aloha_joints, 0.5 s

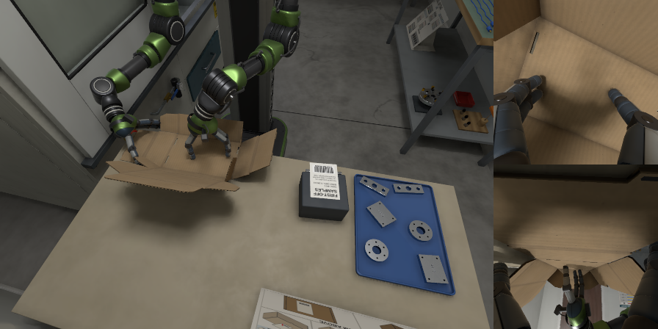R joints 17 6 81 61 -63 154, 553 -178 809, 2 72 -69, -99 -10 -13, 126, tips 0 -103 127, 12 101 130, -12 100 130. L joints -20 8 93 23 -67 124, 557 30 820, 20 10 -98, 36 -93 -2, 100, tips 0 59 146, 12 -58 147, -12 -58 146. Torso joints 637. Base. Camera 1015 300 1472, -55 -17 -82, -24 97 -4
[-0.346, 0.139, 1.621, 0.401, -1.176, 2.161, 0.79, 0.000, 0.059, 0.146, 0.012, -0.058, 0.147, -0.012, -0.058, 0.146, 0.302, 0.109, 1.411, 1.071, -1.095, 2.682, 1.00, 0.000, -0.103, 0.127, 0.012, 0.101, 0.130, -0.012, 0.100, 0.130, 0.637, 0.000, 0.000, 0.000]

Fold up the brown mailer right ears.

[-0.346, 0.136, 1.603, 0.402, -1.161, 2.153, 0.80, 0.000, 0.061, 0.146, 0.012, -0.058, 0.147, -0.012, -0.056, 0.147, 0.270, 0.144, 1.467, 0.982, -1.138, 2.854, 1.00, 0.000, -0.078, 0.144, 0.012, 0.076, 0.145, -0.012, 0.096, 0.133, 0.636, 0.000, 0.000, 0.000]
